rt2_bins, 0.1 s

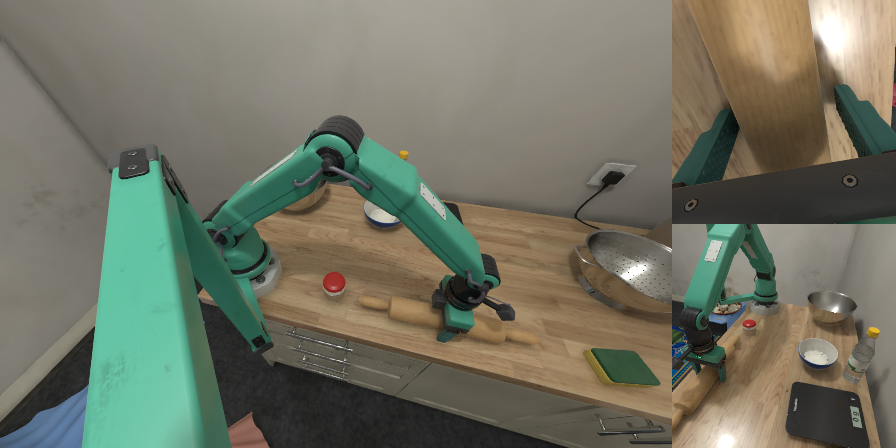R 368 -390 17, 0 0 -100, -71 -71 0, 78. Camera 22 -450 589, 37 61 -71, 86 -52 0

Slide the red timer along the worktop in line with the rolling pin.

0 128 128 137 128 128 128 74
